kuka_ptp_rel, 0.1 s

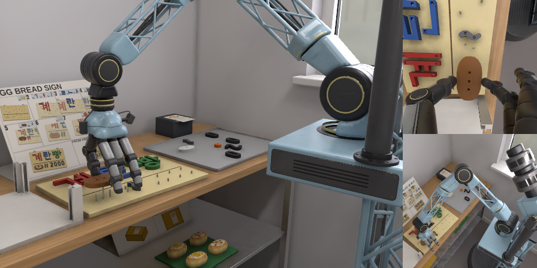R joints 0 46 49 108 -47 48 -98, 574 370 84, 0 0 -100, -99 15 0, 54, tips 0 -41 176, 30 103 172, 0 36 178, -30 102 172. Torso joints 532. Camera -266 1140 490, 55 -80 -25, -82 -58 3

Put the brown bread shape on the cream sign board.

PTP_REL {A1 -0.23, A2 0.12, A3 -0.08, A4 -0.15, A5 -0.05, A6 0.02, A7 0.13}
GRIP(39.1)
